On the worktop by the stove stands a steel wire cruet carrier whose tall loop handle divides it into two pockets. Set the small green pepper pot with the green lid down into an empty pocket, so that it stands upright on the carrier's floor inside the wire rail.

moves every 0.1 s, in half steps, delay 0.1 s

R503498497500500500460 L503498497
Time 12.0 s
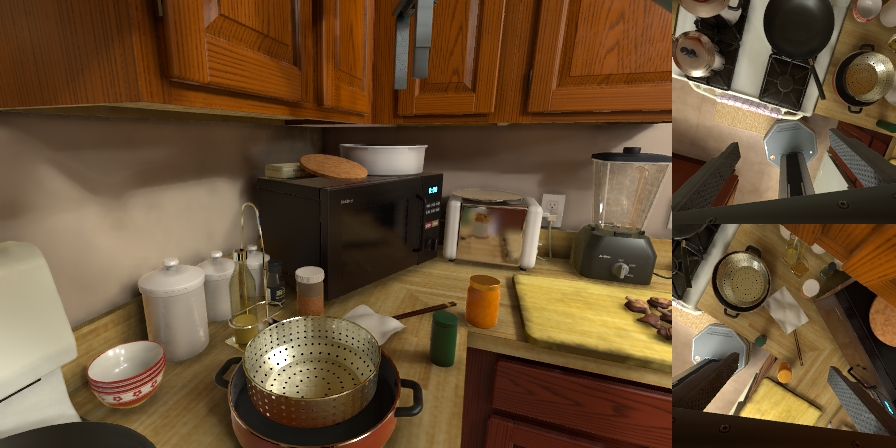C514 R532480420500600500494500600128e527434339 L512473272500600500495500600128e545420194

R505506497499498502460e502496494
R508518496501494504463e509482490
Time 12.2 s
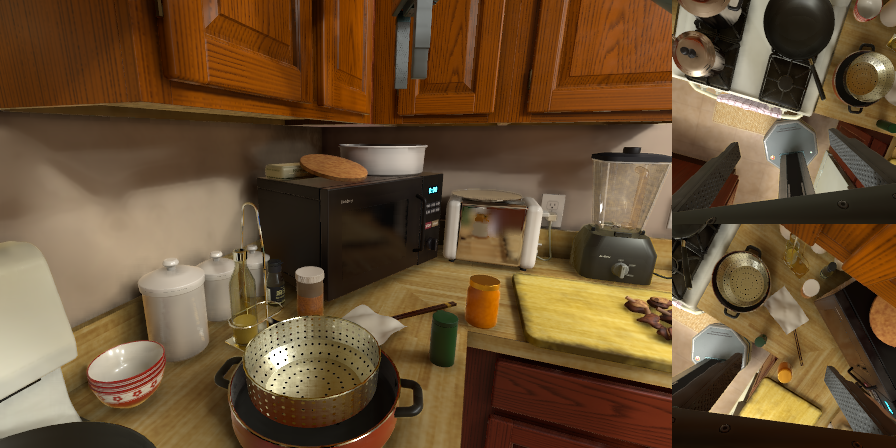C514 R532480420500600500494500600089e527434338 L512473272500600500495500600128e545420194

R513540492500486508500e510480482
R519566487500478513500e506490481
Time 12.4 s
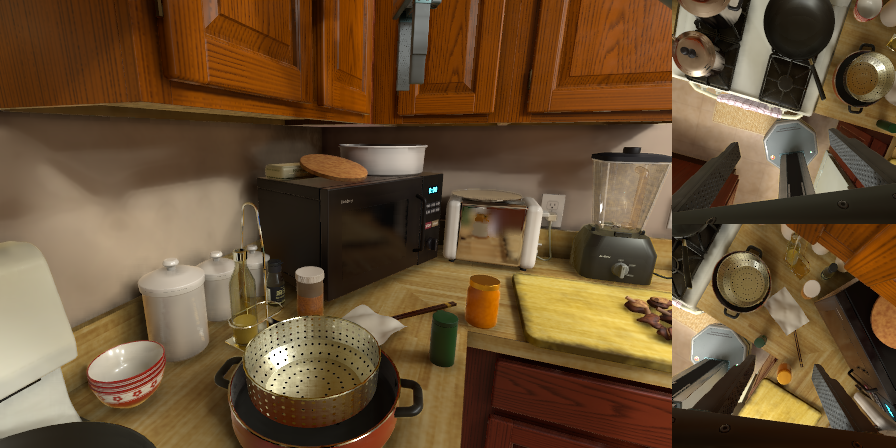C514 R533483420498600500491500600082e528432337 L512473272500600500495500600128e545420195

R524594482497470518500
R529616482495464522500
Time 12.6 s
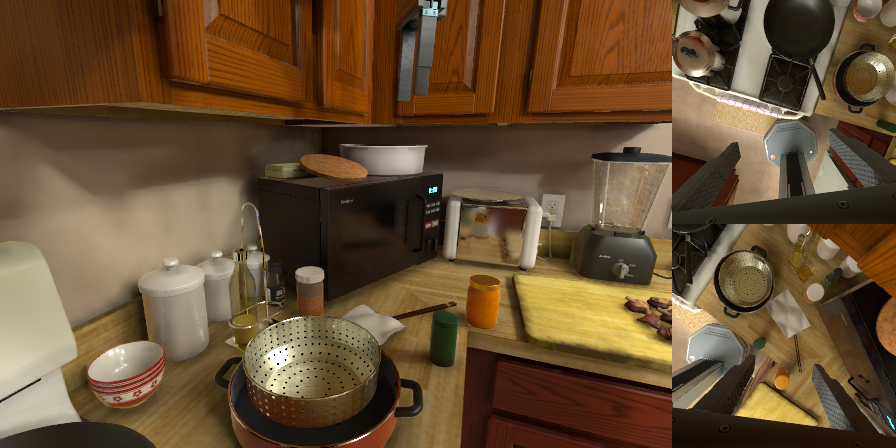C514 R534490418493600499483500599082e528431336 L512473272500600500495500600128e545420195

R532628478495460524500
R534634479493460523500
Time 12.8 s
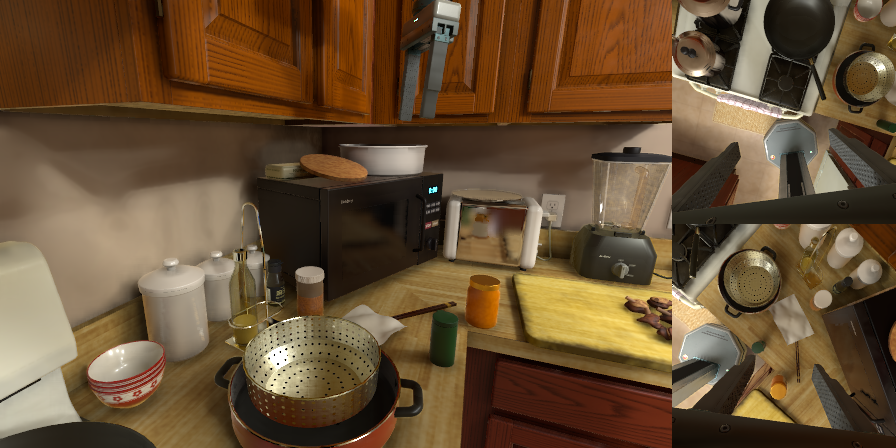C514 R536501417487599496472500596082e528432337 L512473272500600500495500600128e545420195

R534634477491458522500
R535634475491458522500e497516570
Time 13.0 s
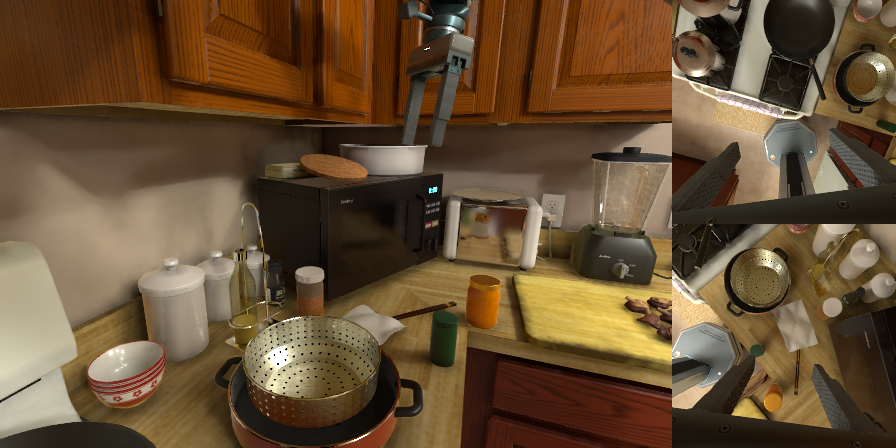C514 R539513415481598491461501592082e527433342 L512473272500600500495500600128e545420195

R534632473488458524500
R534632473487458523500
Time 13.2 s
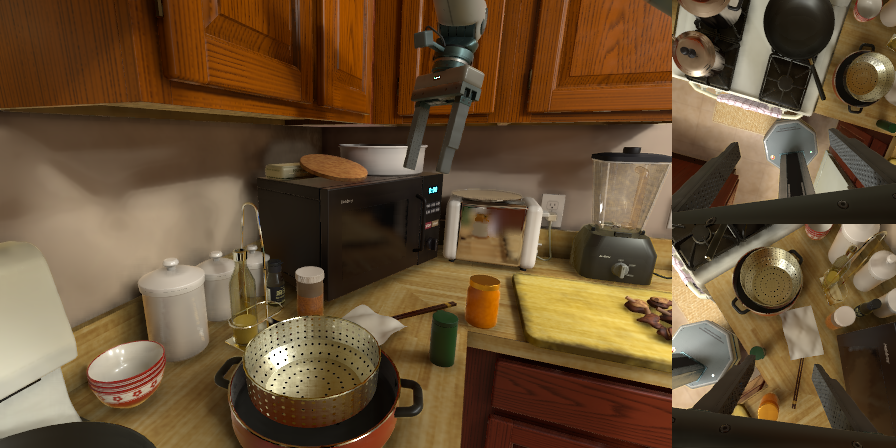C514 R542524413476596485449500586082e528434349 L512473272500600500495500600128e545420195

R534632471485458521500
R532634470485458521500
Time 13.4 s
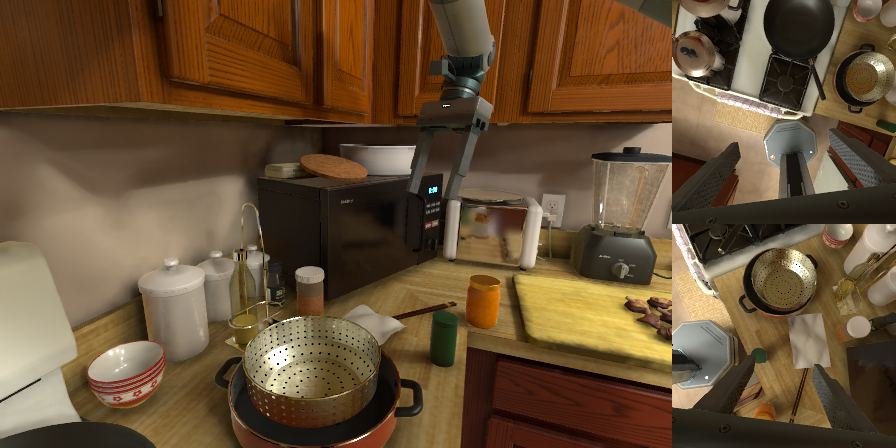C514 R544536411472593478439501579082e528438358 L512473272500600500495500600128e545420194

R533634468484458518500
R532632466484458518500
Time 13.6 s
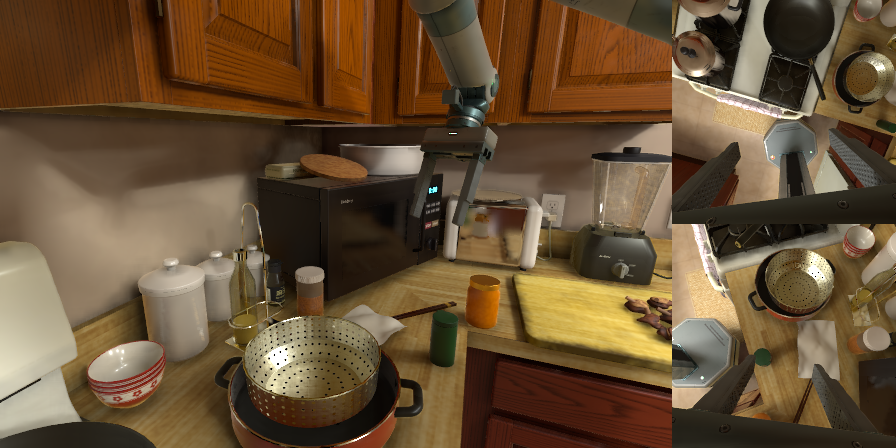C514 R547547409470590470430501571082e528444368 L512473272500600500495500600128e545420194

R530628465482458517500e499606592
R526626464480458517500
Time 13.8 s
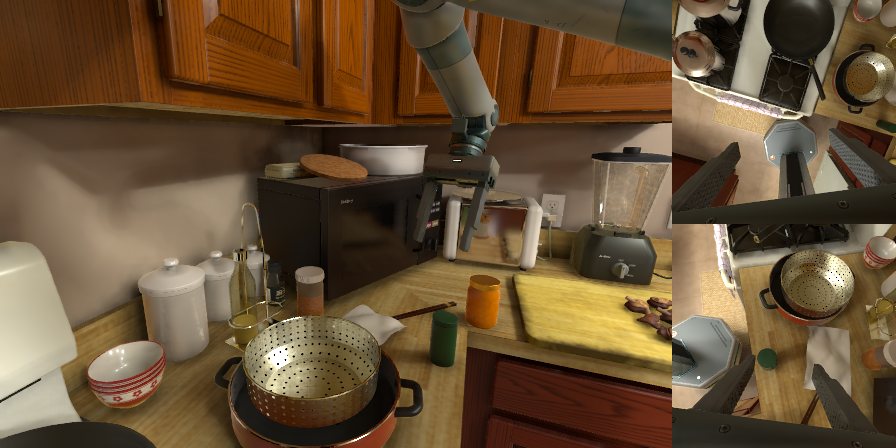C514 R549559406470587461421500562082e528452376 L512473272500600500495500600128e545420194

R521614465481462513500
R516596469484468512500
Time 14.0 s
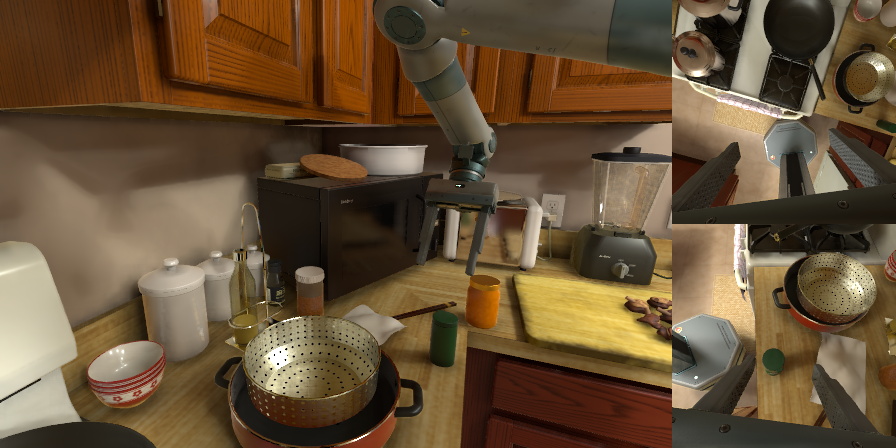C514 R551569403472583452414500552082e528462383 L512473272500600500495500600128e545420194

R510572474489476507500
R505550478492484504500
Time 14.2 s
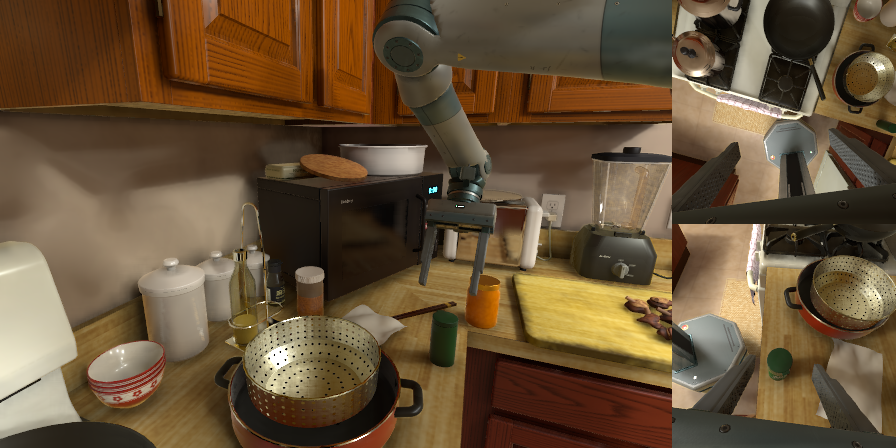C514 R552576401473580447411500545082e529468386 L512473272500600500495500600128e545420194

R502530486
hold
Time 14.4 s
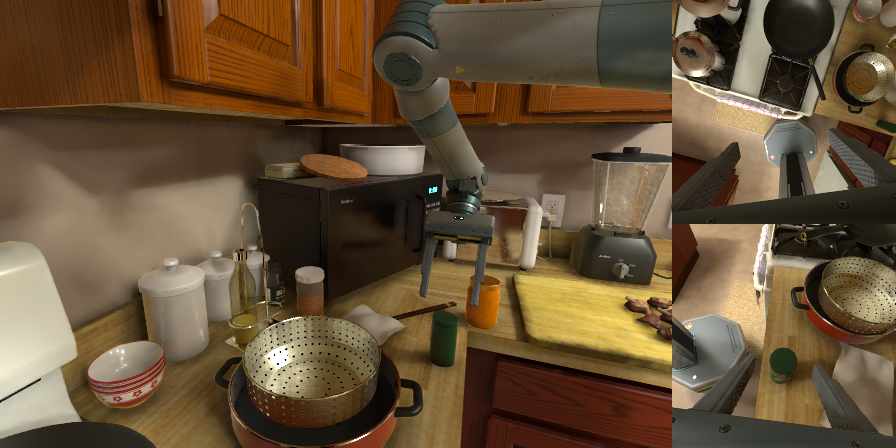C514 R552580399475579444409500542082e528471387 L512473272500600500495500600128e545420194

hold
hold
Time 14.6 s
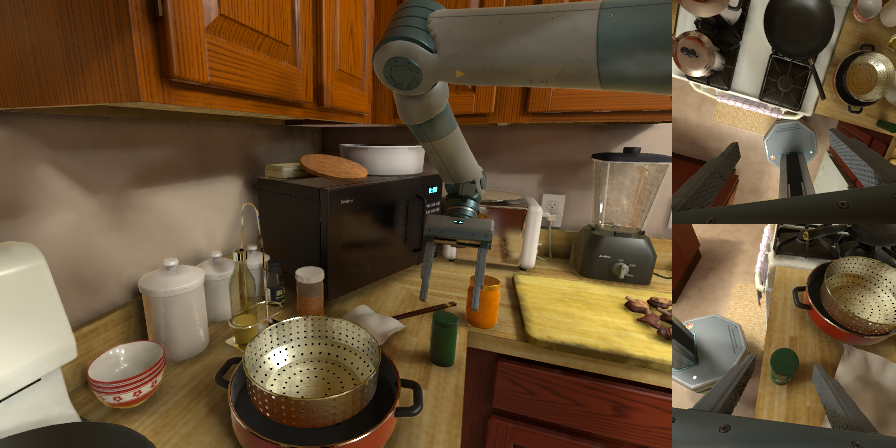C514 R552580399475579444409500541082e529471387 L512473272500600500495500600128e545420194

hold
hold
hold
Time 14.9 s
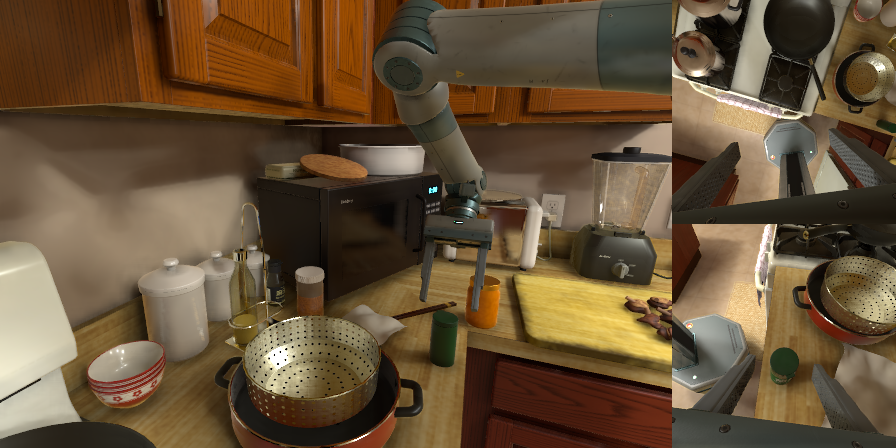C514 R552580399475579444409500542082e529471387 L512473272500600500495500600128e545420194

R504496495
R504494495
hold
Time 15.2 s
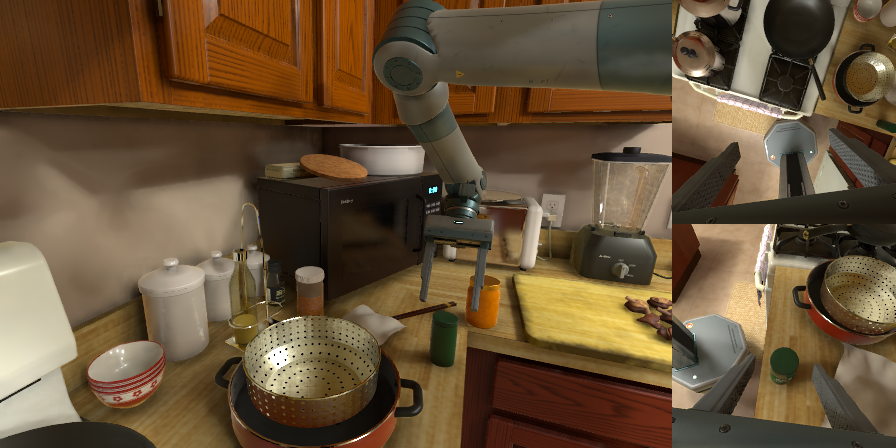C514 R552580399475579444409500542082e528471387 L512473272500600500495500600128e545420194

hold
hold
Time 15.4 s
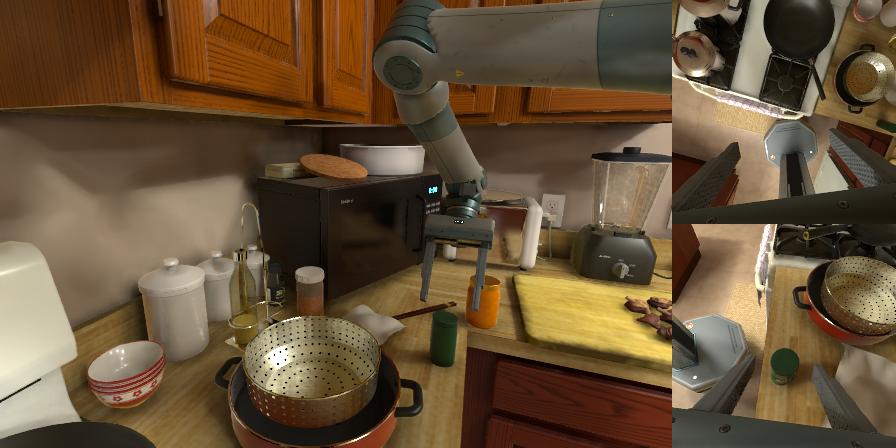C514 R552580399475579444409500542082e528471387 L512473272500600500495500600128e545420194

R501506496
R499514491
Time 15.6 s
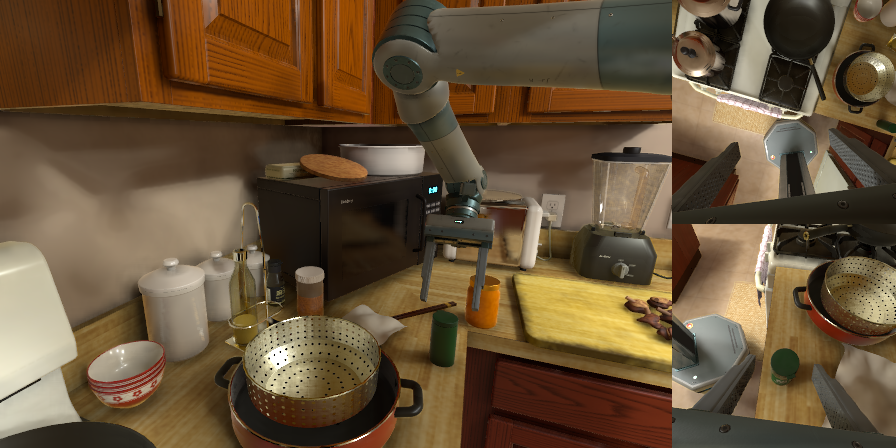C514 R552580399475579444409500542082e528471387 L512473272500600500495500600128e545420194

R496528486
R493536481
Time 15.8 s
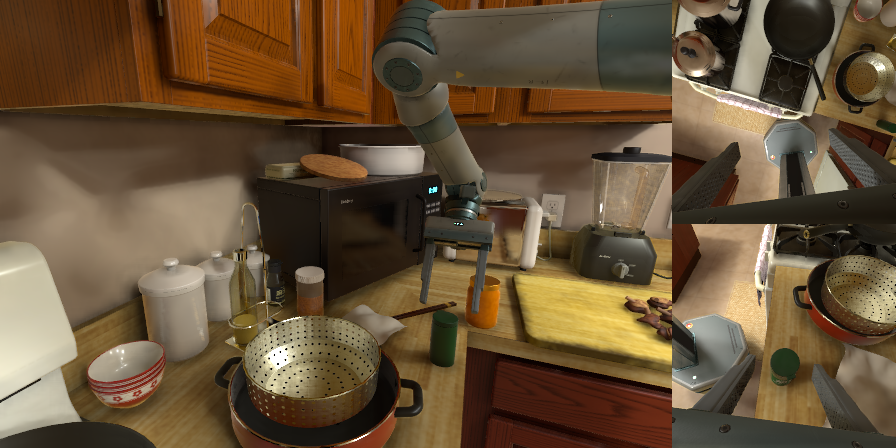C514 R551582398475579444409501542082e528473387 L512473272500600500495500600128e545420194

R493538481
R495534484501500503500
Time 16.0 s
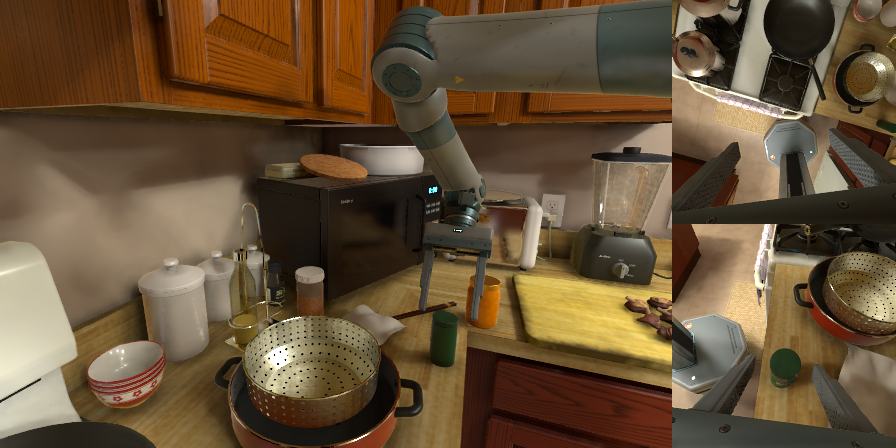C514 R550586397475579444409501542082e528475386 L512473272500600500495500600128e545420194

R497526489
R499518491
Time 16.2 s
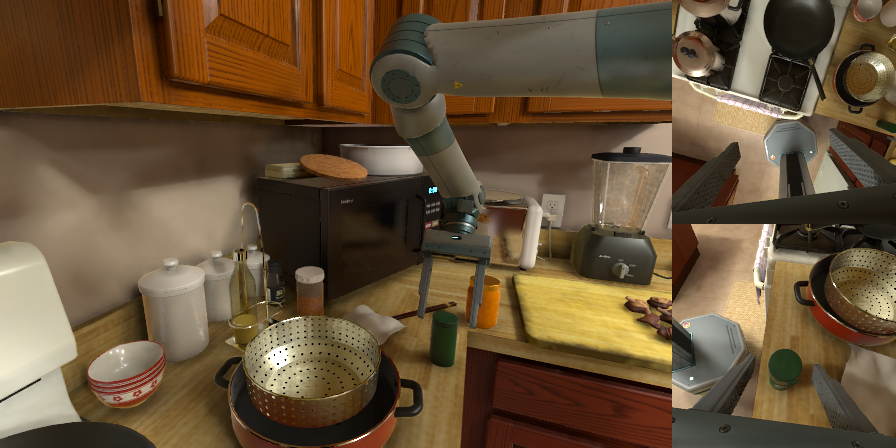C514 R550589396475579445409500541082e527477386 L512473272500600500495500600128e545420194

hold
hold
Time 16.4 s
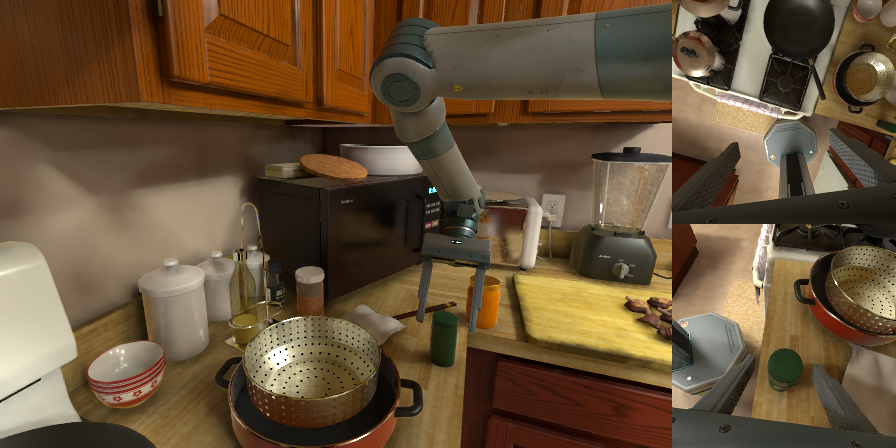C514 R550590395474579445409499541082e527478386 L512473272500600500495500600128e545420194

hold
hold
R503498499500500500461
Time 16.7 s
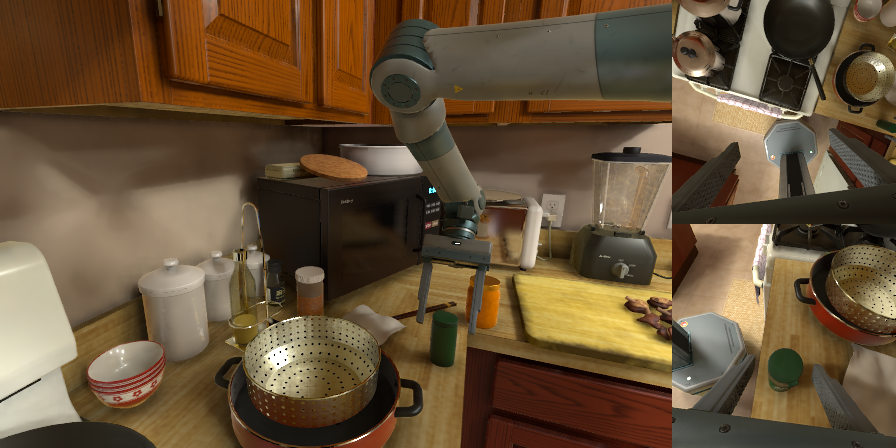C514 R550590395474579445409499541082e527478386 L512473272500600500495500600128e545420194

hold
hold
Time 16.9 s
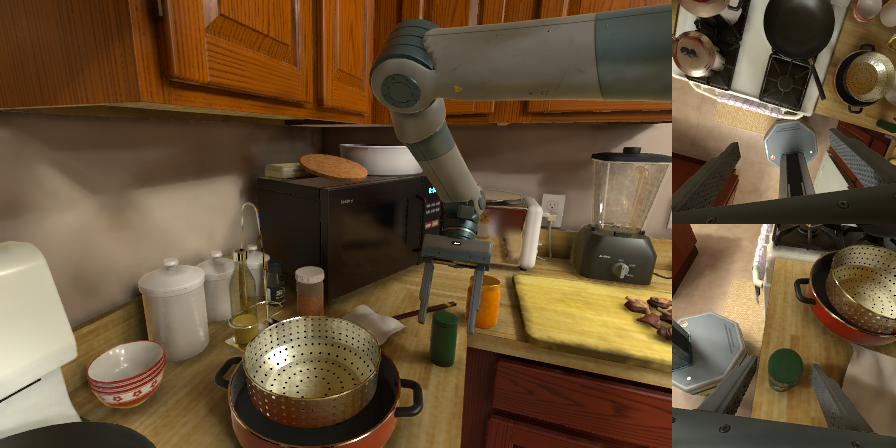C514 R550590395474579445409500541047e527478386 L512473272500600500495500600128e545420194

hold
hold
hold
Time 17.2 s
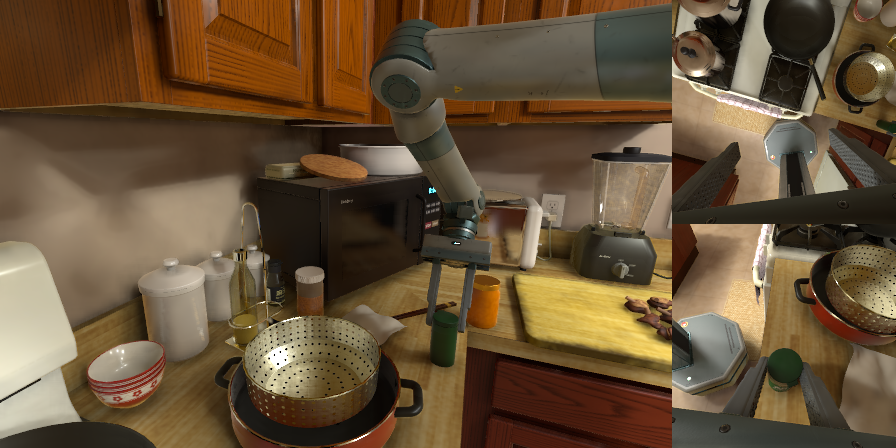C514 R550590395474579445409500541046e527478386 L512473272500600500495500600128e545420194

R501488498500506500500
R496474499500512500500
R491452501500524500500
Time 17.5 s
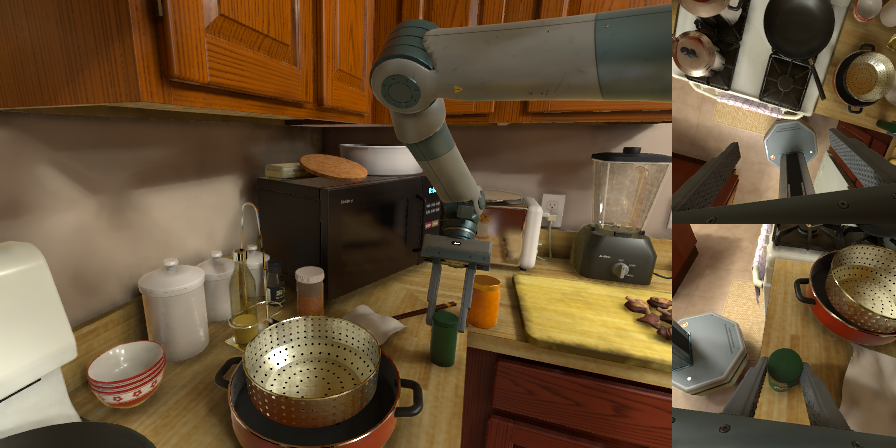C514 R550589395474579445410500543046e528477386 L512473272500600500495500600128e545420194

R484430505500536500500
R467410511500544500500
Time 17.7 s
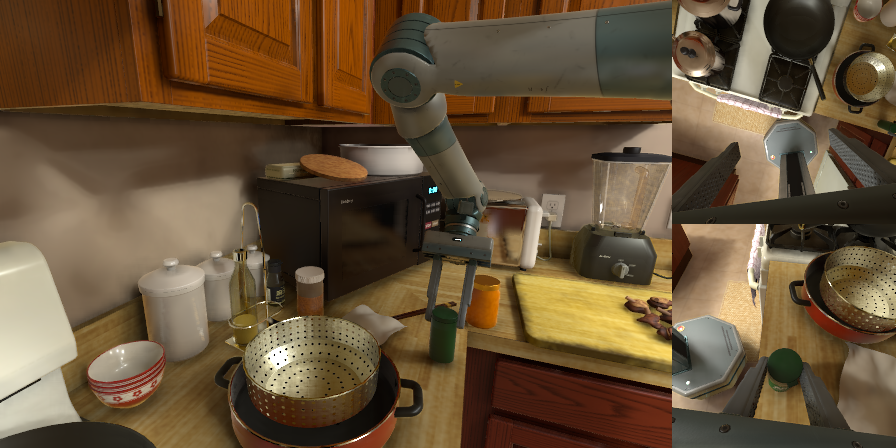C514 R548585396470579447413500549046e528472386 L512473272500600500495500600128e545420194

R447400517500548500500
R417410524500548500500
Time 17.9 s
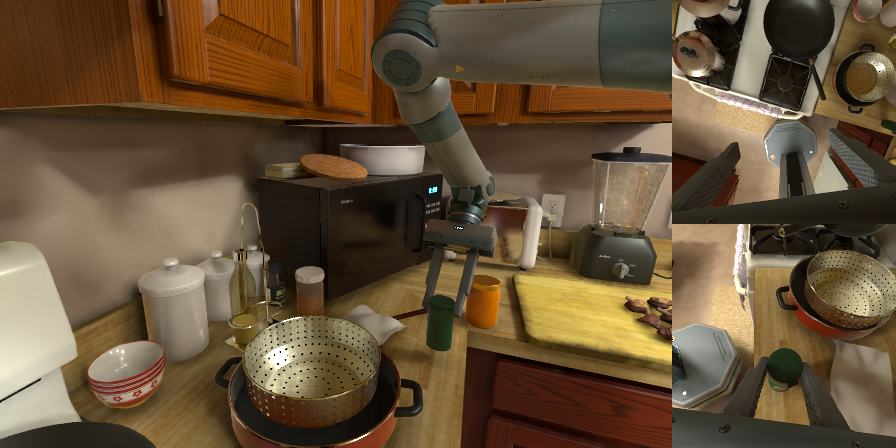C514 R546578397463579452420500561046e528464384 L512473272500600500495500600128e545420194

R394430532500548500500
R377458537499548502500
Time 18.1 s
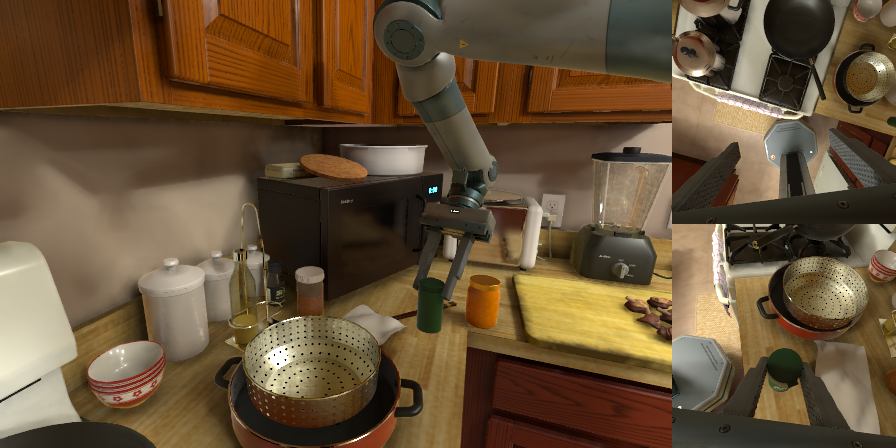C514 R538571399457580458430500571046e528457380 L512473272500600500495500600128e545420194

R370478541499550502500
R367490542499550502500
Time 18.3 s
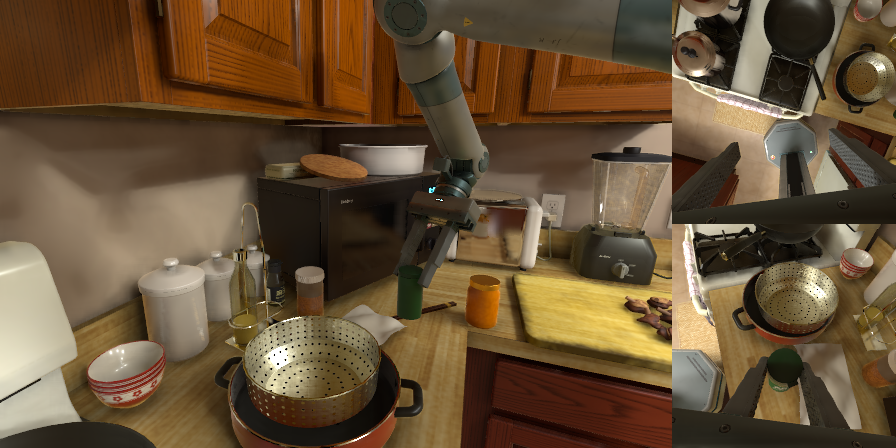C514 R528568403451580464440500580046e527454376 L512473272500600500495500600128e545420194

R367494544500550500500
R367496544500550500500e486488452
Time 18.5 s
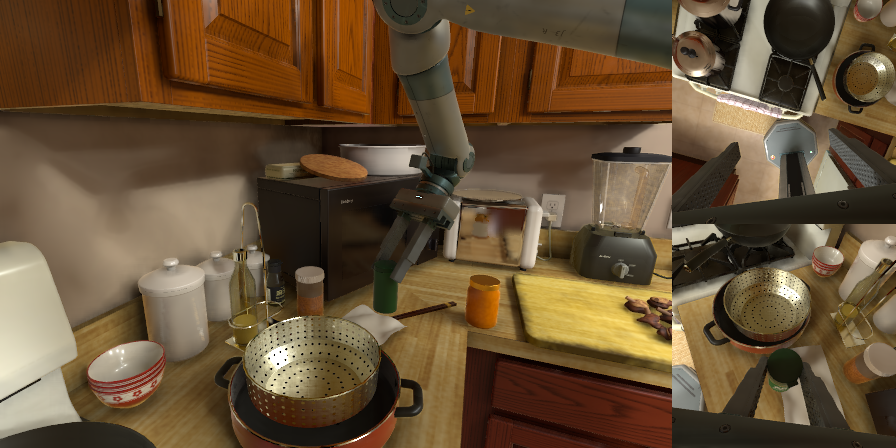C514 R516567406447580471453500588046e526453372 L512473272500600500495500600128e545420194

R367496542502550501500e486492452
R367496542501548503500
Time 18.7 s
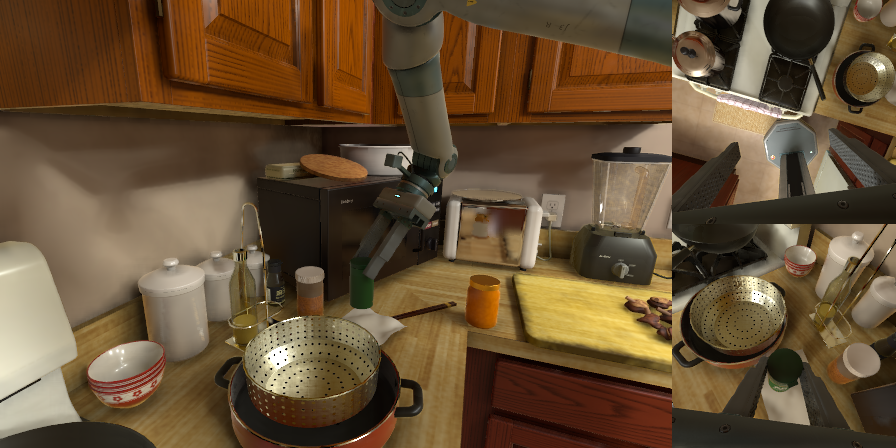C514 R505567410444580479466501594046e525451368 L512473272500600500495500600128e545420194

R367496542501542503500
R368498541502530501500
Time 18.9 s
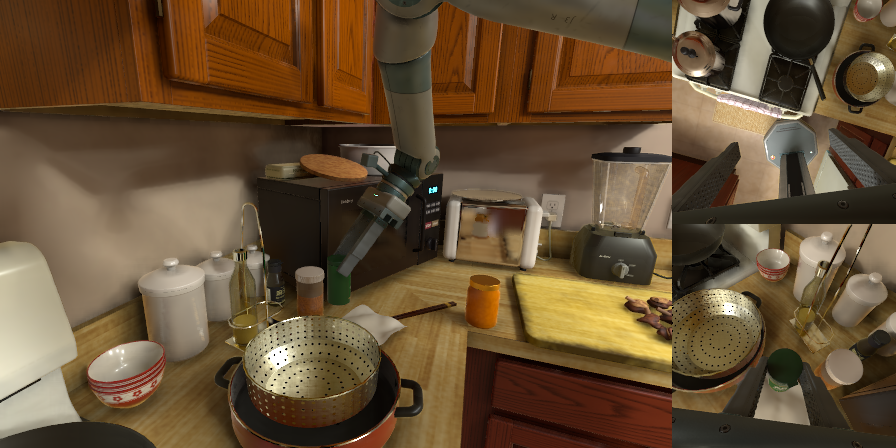C514 R494567414441580487479500598046e524452364 L512473272500600500495500600128e545420194

R373498538502520501500
R381498532e479554479
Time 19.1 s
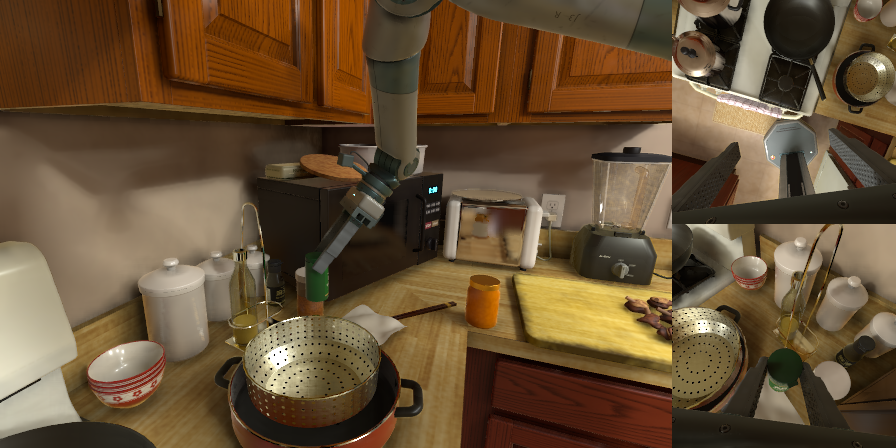C514 R483567418440580492487500599046e522453362 L512473272500600500495500600128e545420194

R395502528e479564485
R416512520
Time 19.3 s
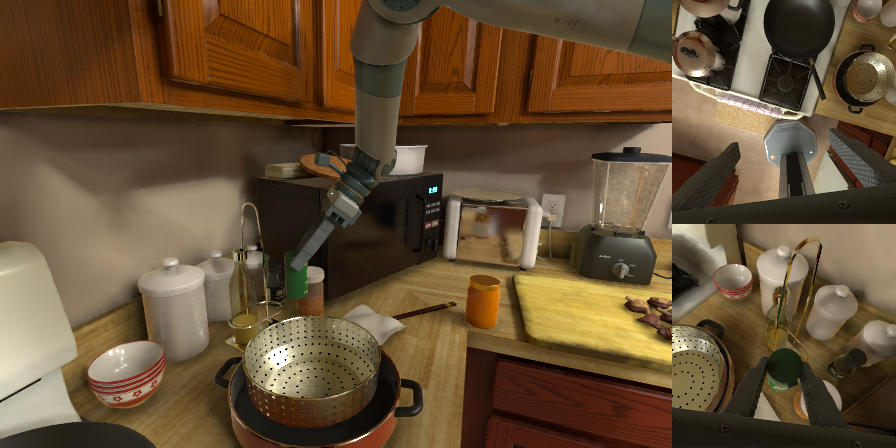C514 R472567421440580494490500600046e521458361 L512473272500600500495500600128e545420194

R437522514
R460524508e491550503
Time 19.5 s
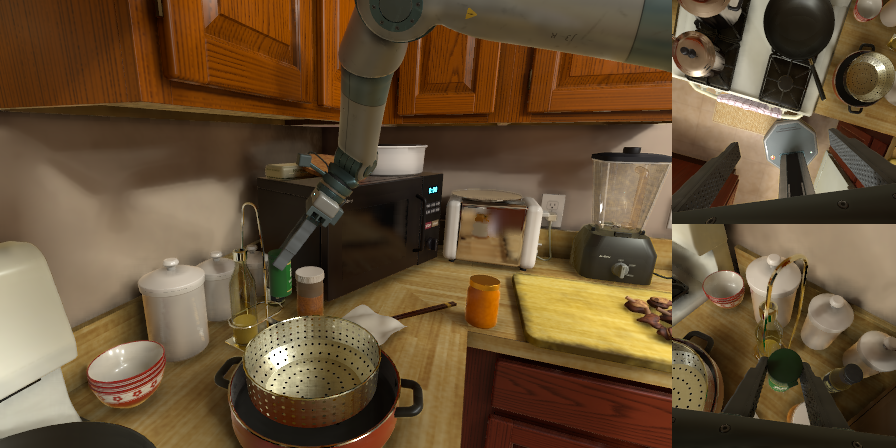C514 R465568422440580494490500600046e520462361 L512473272500600500495500600128e545420194

R479522506e490548497
R493514502
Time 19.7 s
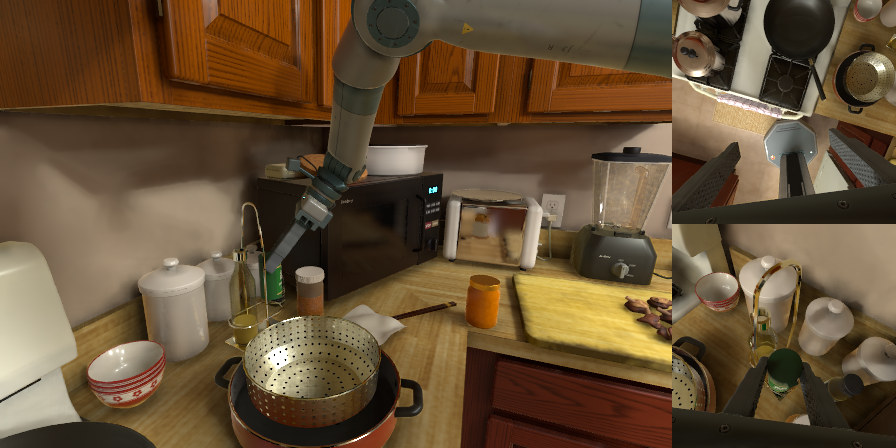C514 R461570423440580494491500600046e519466361 L512473272500600500495500600128e545420194

hold
hold
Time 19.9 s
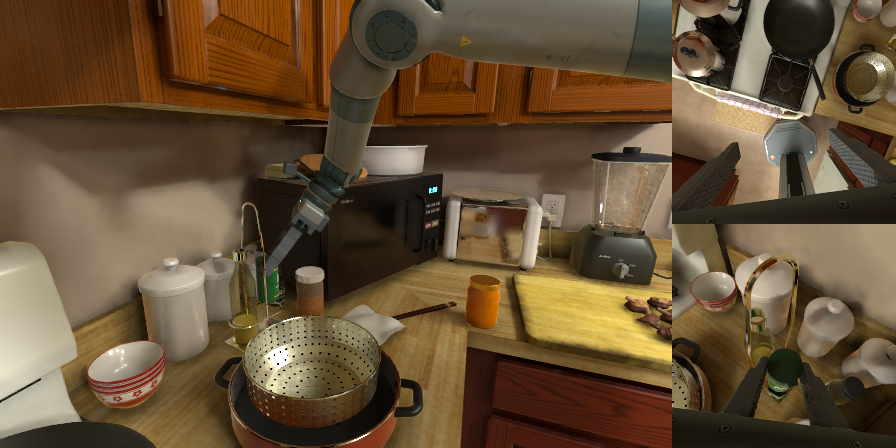C514 R461572424440580494491500600046e519468361 L512473272500600500495500600128e545420194

hold
R503500499
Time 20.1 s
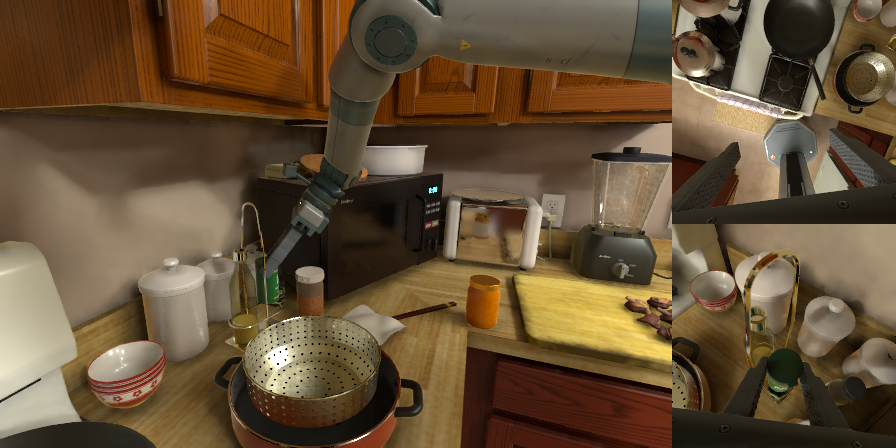C514 R461572423440580494491500600046e519468360 L512473272500600500495500600128e545420194

R500504500
R500514500
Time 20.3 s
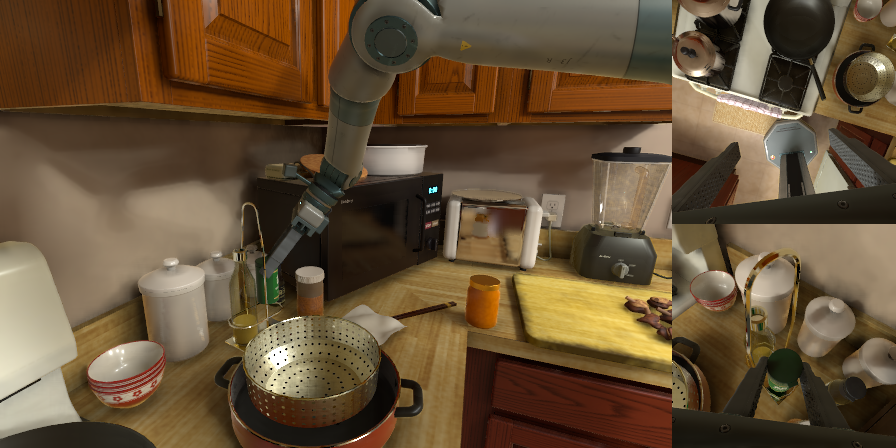C514 R461573424440580494490500600046e519468361 L512473272500600500495500600128e545420194

R500522500
R503534499e494548500
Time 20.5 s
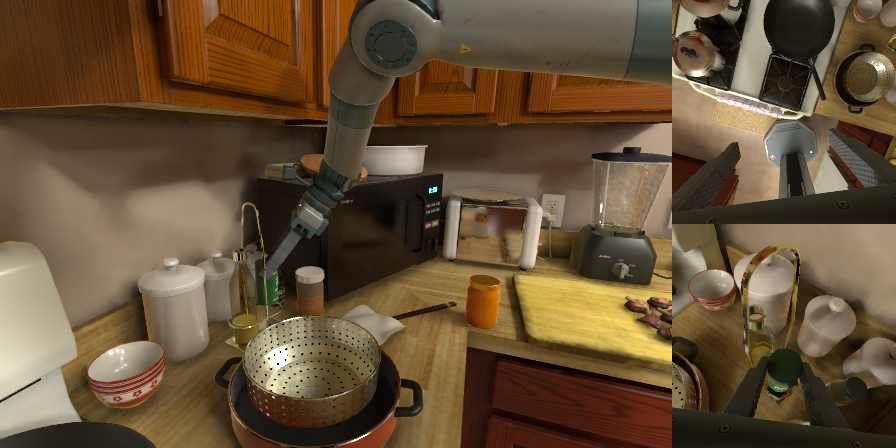C514 R460574424440580494490500600046e519470361 L512473272500600500495500600128e545420194

R504544499e492564493
R503550499e493568496
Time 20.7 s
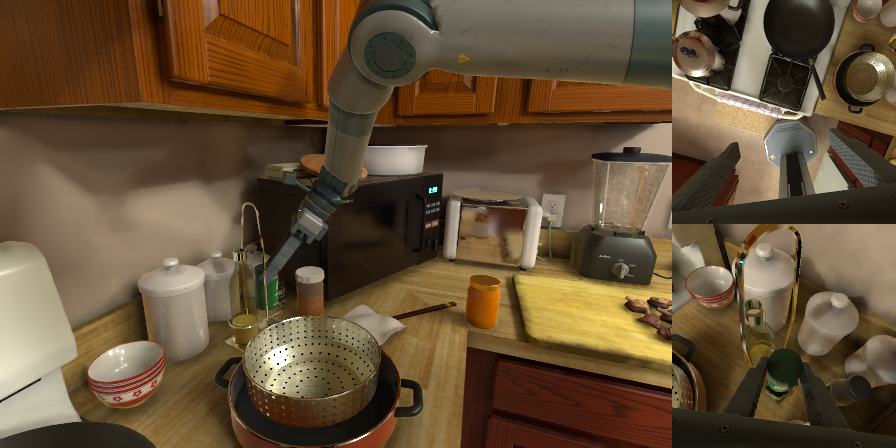C514 R460578424440580494490500600046e518474361 L512473272500600500495500600128e545420194

R503550499499500502500e497560503
R503544497
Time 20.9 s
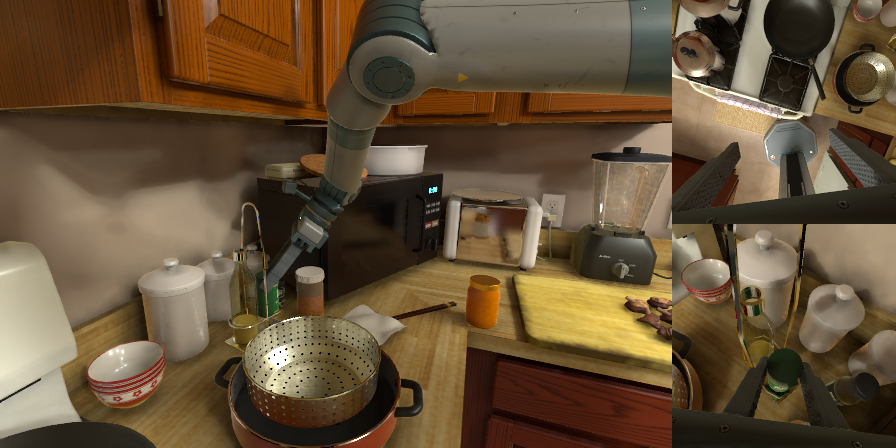C514 R460583424440579494490500600046e518479361 L512473272500600500495500600128e545420194

R505538497
R503528497e501536498
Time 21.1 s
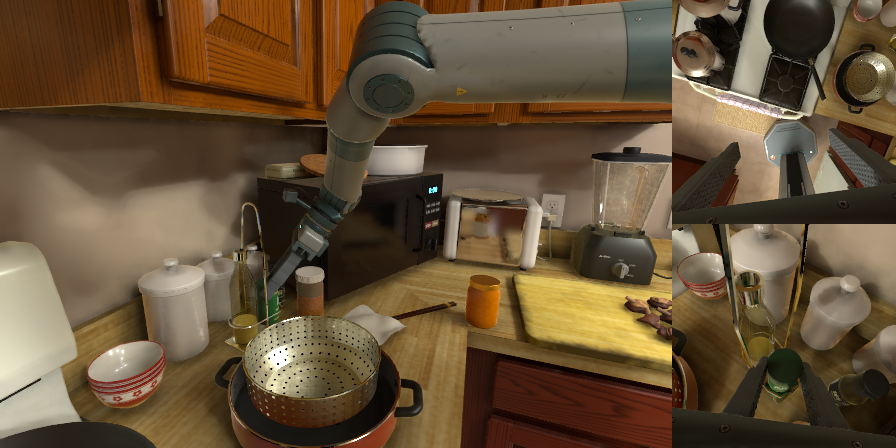C514 R460587424439579494490500600046e518482361 L512473272500600500495500600128e545420194

R503518499e499534496
R503508497e499526491
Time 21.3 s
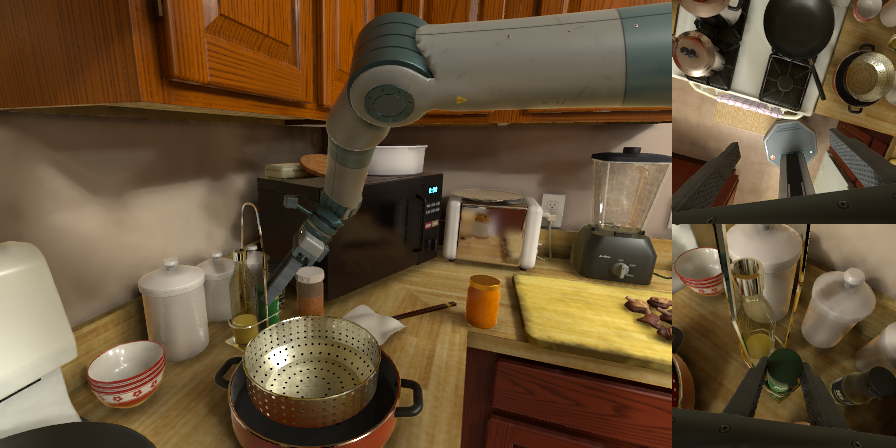C514 R460589424439579494490500600046e517485361 L512473272500600500495500600128e545420194

hold
hold
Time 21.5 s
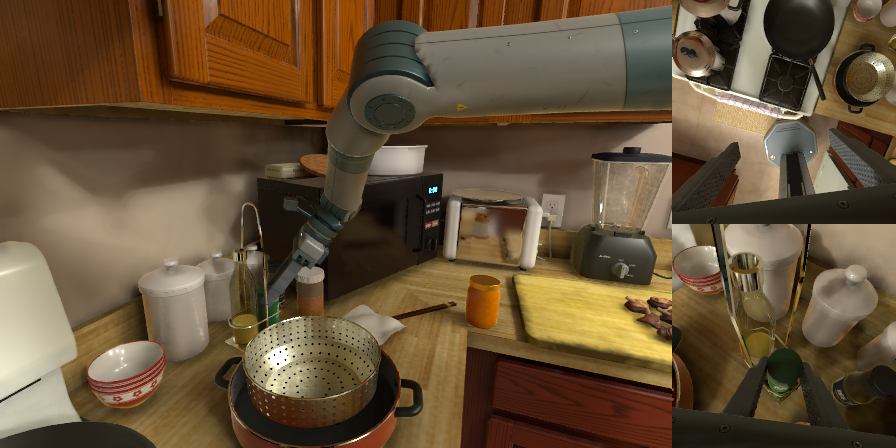C514 R460589424439579494490500600046e517486360 L512473272500600500495500600128e545420194

R503498499
hold
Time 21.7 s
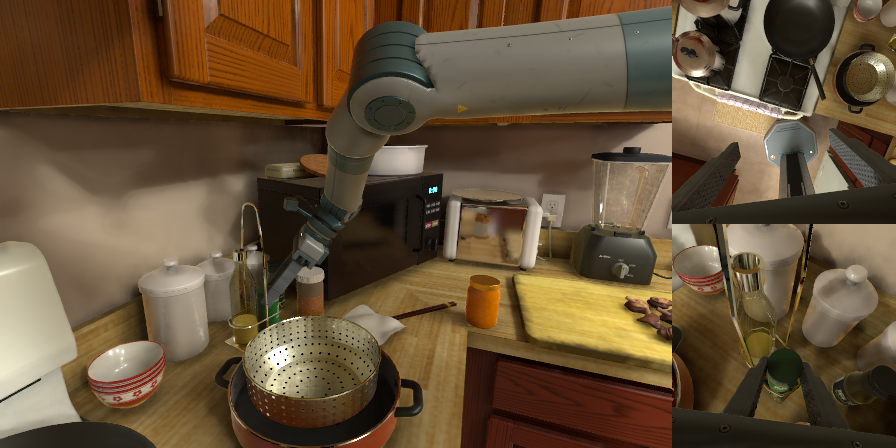C514 R460589424439579494490500600046e517486360 L512473272500600500495500600128e545420194

hold
R503498499500500500509
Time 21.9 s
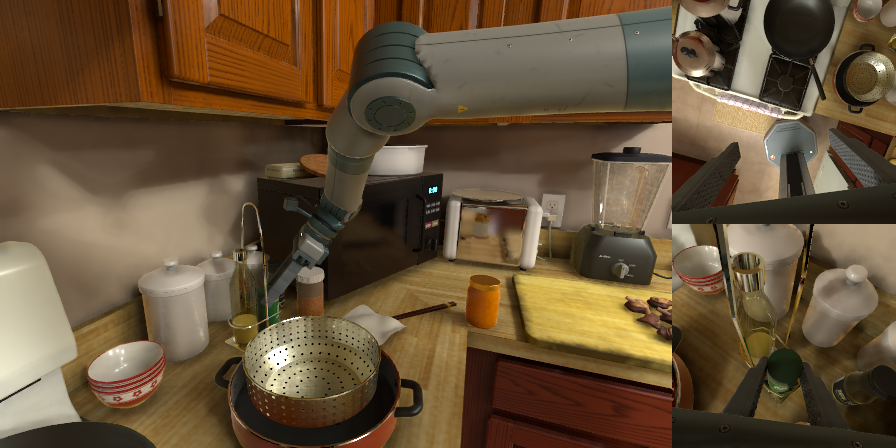C514 R460589424439579494490500600046e517486360 L512473272500600500495500600128e545420194

hold
hold
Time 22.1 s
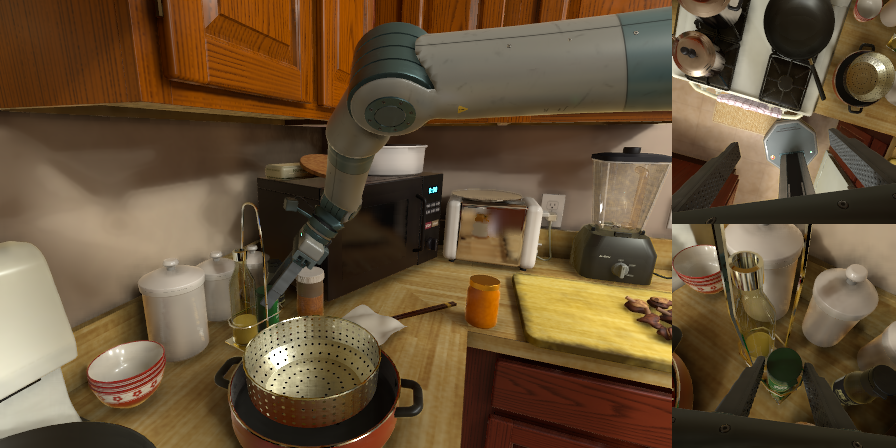C514 R460589424439579494490500600055e517486360 L512473272500600500495500600128e545420194

hold
hold
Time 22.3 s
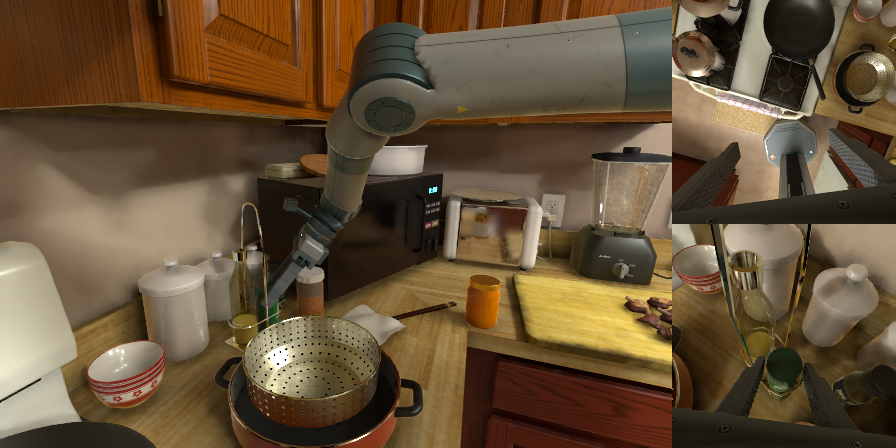C514 R460589424439579494490500600055e517486360 L512473272500600500495500600128e545420194

hold
R505494497
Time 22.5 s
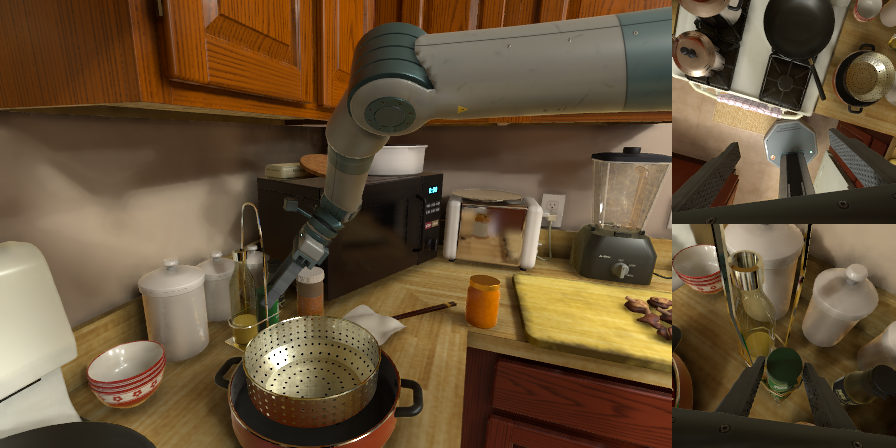C514 R460589424439579494490500600055e517486360 L512473272500600500495500600128e545420194

R509490499
R515480500
